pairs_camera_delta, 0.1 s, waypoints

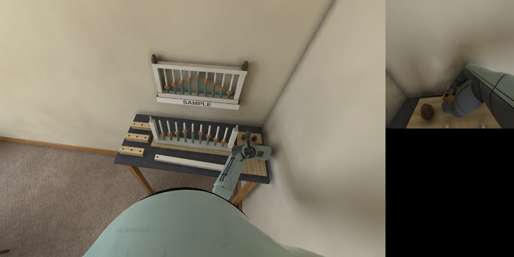R 421 109 989, 27 -12 95, 93 30 -23, 11, tips 20 35 149, 20 78 150, 8 52 86, -13 48 76. Base. Head -9 53. Camera 1687, 0 -61 -79

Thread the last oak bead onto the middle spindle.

position x=-15 y=-15 z=-32 rotation rx=+0.0 ry=+0.0 rz=-0.1 grip=-11 thumb thumb_x=+0 thumb_y=+4 thumb_z=-1 index index_x=+0 index_y=-4 index_z=-1 middle middle_x=+0 middle_y=+0 middle_z=-4 ring ring_x=+0 ring_y=+1 ring_z=-3 | base forward=+0 left=+0 turn_left=+0.0 | head pan=+0.1 tilt=+0.0
